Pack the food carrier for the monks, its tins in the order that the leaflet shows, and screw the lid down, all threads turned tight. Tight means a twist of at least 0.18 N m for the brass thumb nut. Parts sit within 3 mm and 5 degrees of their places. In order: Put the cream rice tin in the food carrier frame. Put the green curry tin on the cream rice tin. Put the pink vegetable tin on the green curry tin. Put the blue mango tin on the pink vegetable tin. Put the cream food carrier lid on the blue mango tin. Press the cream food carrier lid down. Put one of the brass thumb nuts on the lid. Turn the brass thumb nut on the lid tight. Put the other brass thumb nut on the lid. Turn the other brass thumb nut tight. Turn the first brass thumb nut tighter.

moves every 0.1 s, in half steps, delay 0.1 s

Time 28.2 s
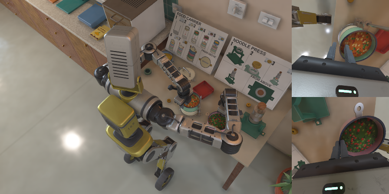C556 R573811414501600500430501428004e556743345 L516807432502600501572498569026e472743489

R500398502 L451436571
R498400502 L435474593500496502503
R493400509 L429504606
R485402518 L429520606500496502500e408508587
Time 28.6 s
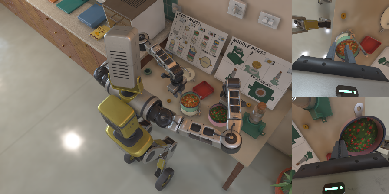C556 R572792414500600500430501428004e556740344 L508794443502600501571498570027e462735502

R471412532 L433528609e399510579
R458424546498502502500e513454545 L438530614500496502500e394514569
R448442559e514450555 L446528617
R439456566 L455526619500496502500
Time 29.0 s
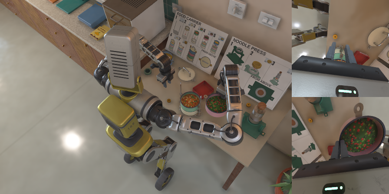C556 R566771421500600500430500429004e558733351 L492799469502600500569498572029e440738519

R435470569500502502500 L467528620
R434480571 L477528624502496502500
R434488575498502502500 L487526625
R434492573498502502500e498462581 L495524627500496500500
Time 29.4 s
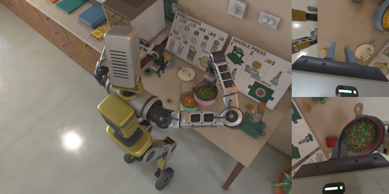C556 R553764435500600499429499430004e560724365 L484805495501600500567499574029e419742526

R439502566e493466572 L499526627500496500500
R449512555500502502500 L501528624
R466526537 L503530612502498500500
R483532522 L503532598500496500500
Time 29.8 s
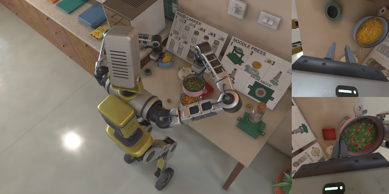C556 R539764449499600498428498431004e559717381 L482810522500600500566500575029e411745527

R493522507 L503534561e510510500
L502536525
L503522505
L502508500502500500500
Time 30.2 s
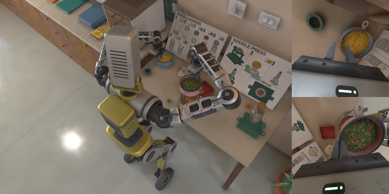C556 R537769452499600498428498431004e559719384 L482818536500600499565501576029e412748527

R500498500498500502500
hold
hold
R500518498 L500516498
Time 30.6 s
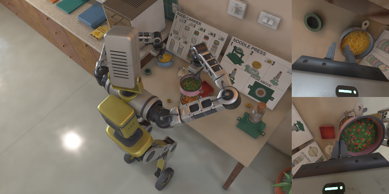C556 R537769452499600498428497431004e559719384 L482819536500600500565500576029e412749527

R500540498 L500534498
R500546500 L500540500
R500538500500500502500 L500532500
R500526500 L500518498
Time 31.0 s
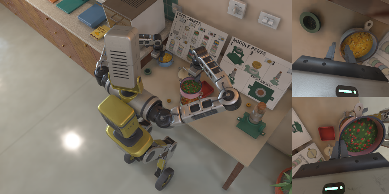C556 R537776452499600498428498431004e561721384 L482824536500600500565500576029e413751527

R500520498 L500506500500500500471
R498522498
R498534500
R500554500e505518505
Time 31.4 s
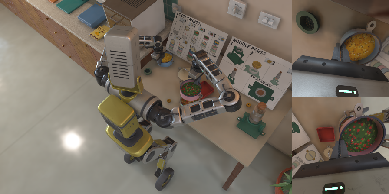C556 R537782451498600498428498431004e561724384 L482827536500600500564500576004e414753527

R500570500e505520509
R500568500
R498556500
R498538498
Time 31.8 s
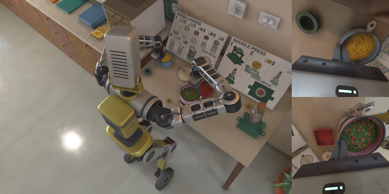C556 R537795452498600498428498431004e563729386 L482827536500600500564500577004e413753527

R500524498
R500510500
hold
hold
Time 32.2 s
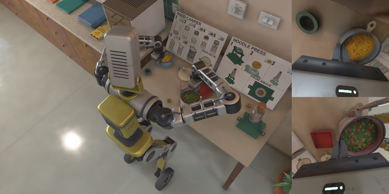C556 R537802451498600498428497431004e563731387 L482827536500600500564500576004e413753527

R500500500500500500522 L500474498
R500496500 L500444498
R500476500 L505416495
R504454499500502500510e496492497 L504404486e492454501
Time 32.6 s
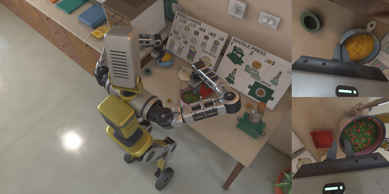C556 R537801452499600498428498431026e563731387 L482822536499600499565501576004e413751527

R531440499500508500500e497478481 L508400475e496452499
R559438499500516500500 L512408461502502498500e502460498
R571448499500518500500 L519420444e515462496
R567464498500516498500 L523430431500502500500
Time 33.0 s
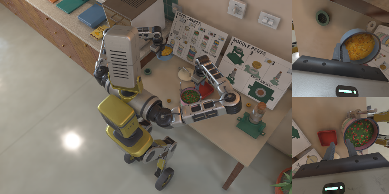C556 R541791452499600499425498434036e562727383 L483804532500600500564500576004e412741527

R555474498500514498500 L524442423500502500500
R541482498500512498500 L525452417500504498500
R542484500500512498500 L526458413
R553480500500512498500 L528458411e545470485
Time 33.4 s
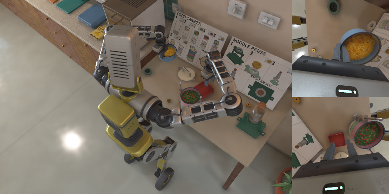C556 R555783452499600499417499444036e562726380 L489789514500600500566500575004e418735526

R565478500502516500500 L528460411500502498500e545468483
R569478499502518498500 L528460413
R559488499500516498500 L526460413502504498500
R542498500500510498500 L526460411
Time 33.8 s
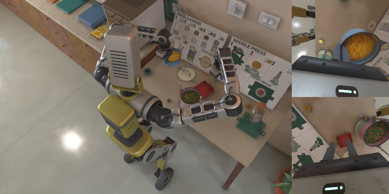C556 R568779452499600500411499454036e562726380 L496780495500600500567499574004e428729522

R522502499 L528460411
R506502499500502500500 L528460411500502500500e557468460
L526460411500504498500e553466456
L526460413e552466451
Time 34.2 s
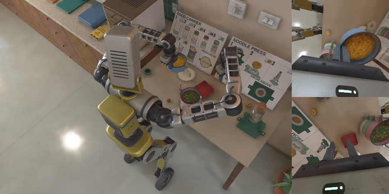C556 R574779452500600500409500459036e562726381 L502772476500600501568499573004e441723515

L528460413500502498500e553472447
L528460411e552470441
L528460411500504498500e548472437
L526464413e545474432
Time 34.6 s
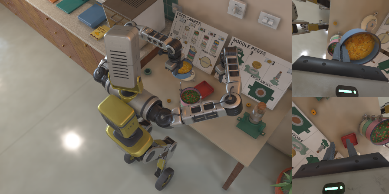C556 R574779452500600500409500459036e562726381 L507765460501600501570499572004e453717504

L526476413500502498500e543480430
L525490415502502498500e541488431
L521514430e535500447
L516536452500502498500e525512467
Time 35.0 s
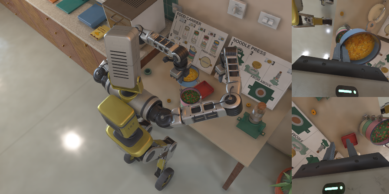C556 R574779452500600500409500459036e562727381 L514759439501600502571498570004e463713489

L508546475e516518486
L504542490e509516497
L501524496
hold
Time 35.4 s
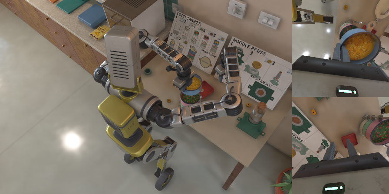C556 R574779452500600500409500459036e562727381 L516768432501600501572498570004e467716485

L500498502
hold
hold
hold
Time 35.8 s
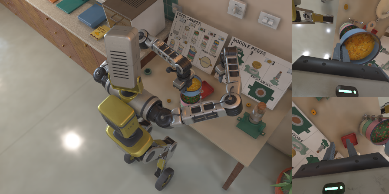C556 R574779452500600500409500459036e562727381 L516769431501600501572498570004e468717485

L500518500
L500538500
L500544500
L500540500
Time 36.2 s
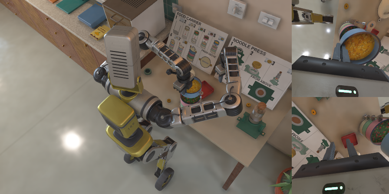C556 R574779452500600500409500459036e562727381 L516774431501600501572498569004e468719485

L500528500
L500518500502500498500
L500516500
L500522500
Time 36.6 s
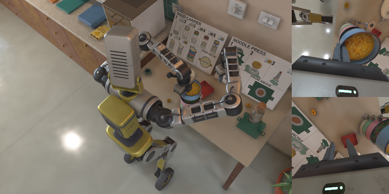C556 R574779452500600500409500459036e562727381 L516780432501600502572498570004e469722486

L500530500
L500536502e504510501
L500532500e504508499
L500522500e502506500
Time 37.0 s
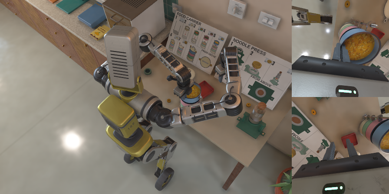C556 R574779452500600500409500459036e562727381 L516788432501600502572498570004e470724486

hold
L500500500
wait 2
R485502520500498500503 L500502500500500500522
R467506543500496500500 L500496500
